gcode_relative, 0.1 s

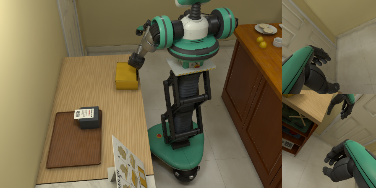R 463 -77 1012, 0 0 -100, 34 94 0, 10, tips 15 35 124, 21 59 125, 4 60 125, -12 60 121, -27 62 109. L 501 162 1021, 17 4 -99, -97 -18 -17, 63, tips 15 -8 125, 21 -86 126, 4 -86 125, -12 -86 121, -27 -88 109. Base. Camera -1353 751 2126, 72 -22 -66, -29 -96 0

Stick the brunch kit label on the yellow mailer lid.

T1 G91 G1 X0.0 Y0.0 Z0.0 A0.0 B0.0 C0.0 S9.9
T2 G91 G1 X-3.5 Y10.7 Z-0.1 A0.0 B-1.5 C1.3 S62.9
T2 M100 (thumb) 0.2 -1.1 0.1
